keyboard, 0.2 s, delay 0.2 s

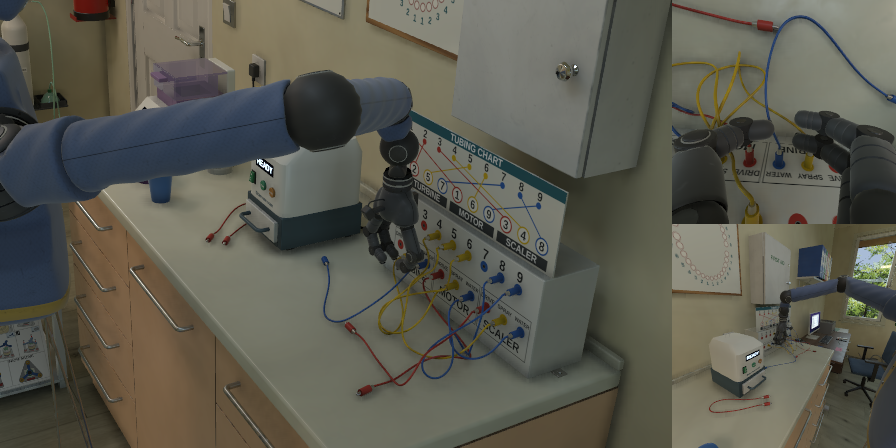R 168 904 1693, 4 100 4, -54 -1 84, 22, tips 0 -23 158, 15 21 160, -15 21 160. Base. Camera 1909, 2 44 90, 100 -5 0

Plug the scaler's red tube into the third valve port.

> a26 r21 s19 q10 z2
